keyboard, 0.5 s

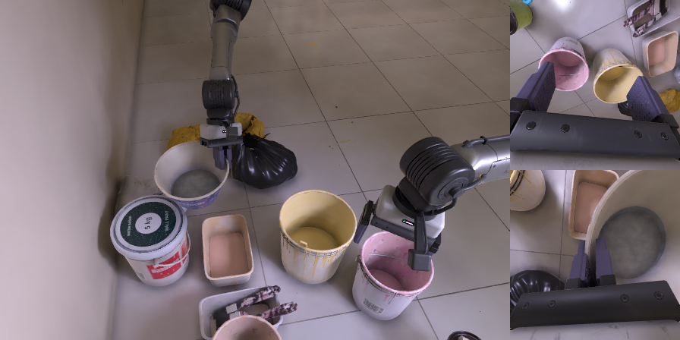R -85 646 659, 3 87 -50, -86 -23 -45, 7. L 231 534 345, -13 99 -5, -91 -10 41, 94. Base. Camera 953, 0 71 70, 100 0 0

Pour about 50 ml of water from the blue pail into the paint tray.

R> d49 f43 w26 i14 q8 x7
